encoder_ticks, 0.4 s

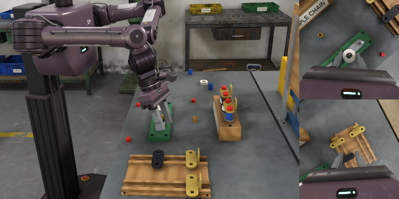R joints 127 61 -127 100 -69 1 -40, 555 -371 183, 33 -8 -94, -24 -97 -1, 39. L joints 99 11 -104 101 -65 -10 -37, 465 -72 102, 28 -20 -94, -58 -81 0, 40. Torso joints 713. Base. Camera 769 -1266 684, -25 87 -41, 96 26 -4
3491,2742,598,3183,1258,2057,1595,39,3175,2174,868,3197,1311,1936,1632,40,713,0,0,2048

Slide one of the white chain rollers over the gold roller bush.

3491,2739,600,3184,1256,2057,1599,39,3175,2181,866,3201,1313,1935,1630,31,713,0,0,2048
